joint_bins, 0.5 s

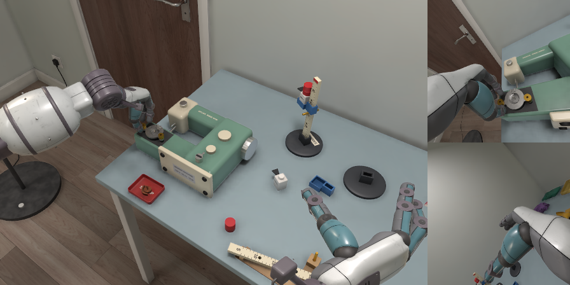R joints 100 37 -32 139 9 -103 126, 710 -155 450, 87 47 -15, 49 -86 13, 119, tips 21 -14 152, 30 130 154, 6 130 155. L joints 124 65 -82 85 63 -66 43, 886 528 110, 2 1 -100, -95 -32 -2, 26, tips 21 -35 153, 33 -82 155, 9 -81 154. Torso joints 267. Base. Camera 314 -179 931, 55 41 -72, 58 -82 -2

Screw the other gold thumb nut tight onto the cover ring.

128 128 128 128 128 128 128 255 128 128 128 128 128 128 128 128 128 128 128 128 128 128 128 128 38 128 124 128 128 134 127 128 132 128 128 128 128 128
